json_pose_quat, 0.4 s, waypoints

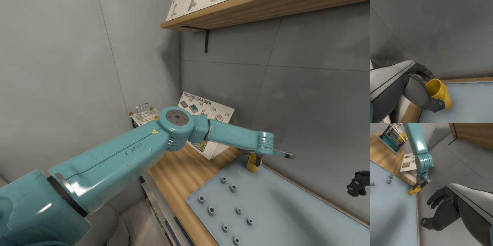R 520 -197 232, 34 4 -94, 71 64 28, 36, tips 15 21 124, 24 72 125, 6 72 126. L 719 11 91, 21 -16 -96, -94 -31 -16, 63, tips 15 -8 125, 24 -85 125, 6 -86 126. Base. Head 34 29. Camera 187 50 506, 73 48 -49, 55 -83 0
{"right": {"position": [0.520, -0.197, 0.232], "rotation": [0.148, 0.413, 0.894, 0.090], "gripper": 0.036, "thumb": [0.015, 0.021, 0.124], "index": [0.024, 0.072, 0.125], "middle": [0.006, 0.072, 0.126]}, "left": {"position": [0.719, 0.011, 0.091], "rotation": [0.000, -0.798, 0.588, -0.133], "gripper": 0.063, "thumb": [0.015, -0.008, 0.125], "index": [0.024, -0.085, 0.125], "middle": [0.006, -0.086, 0.126]}, "base": [0.000, 0.000, 0.000], "head": [0.588, 0.511]}

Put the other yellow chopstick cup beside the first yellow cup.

{"right": {"thumb": [0.015, 0.021, 0.125], "index": [0.024, 0.072, 0.126]}, "left": {"gripper": 0.051, "thumb": [0.015, -0.014, 0.125], "index": [0.024, -0.079, 0.125], "middle": [0.006, -0.078, 0.126]}}
